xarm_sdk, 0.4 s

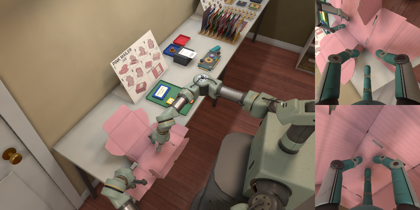R 532 -53 20, 17 -1 -99, -98 9 -17, 31, tips 0 -23 147, 21 11 146, -20 12 147. L 578 165 73, 11 -66 -74, -67 50 -55, 46, tips 0 31 147, 27 -15 147, -27 -16 147. Base. Camera 270 568 1105, 26 -61 -75, -92 -39 0
right.set_servo_cartesian([531.9, -52.7, 19.8, -170.2, 0.5, -95.4])
right.set_gripper_position(184)
right.move_thumb(0.0, -22.8, 146.5)
right.move_index(20.9, 11.4, 146.4)
right.move_middle(-20.0, 12.3, 146.6)
left.set_servo_cartesian([577.8, 164.9, 73.1, -143.5, -22.7, -142.7])
left.set_gripper_position(274)
left.move_thumb(0.0, 31.0, 146.9)
left.move_index(26.8, -15.4, 146.6)
left.move_middle(-26.5, -15.6, 146.8)
base.move(0.0, 0.0, 0.0)

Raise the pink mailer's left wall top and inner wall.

right.set_servo_cartesian([530.3, -54.8, 2.4, -170.1, 0.0, -95.8])
right.set_gripper_position(274)
right.move_thumb(0.0, -22.9, 146.5)
right.move_index(27.1, 22.0, 149.9)
right.move_middle(-30.7, 17.0, 150.9)
left.set_servo_cartesian([523.7, 181.9, 65.8, -131.3, -11.3, -143.9])
left.set_gripper_position(415)
left.move_thumb(0.0, 43.4, 146.9)
left.move_index(37.2, -21.2, 146.6)
left.move_middle(-37.1, -21.2, 146.8)
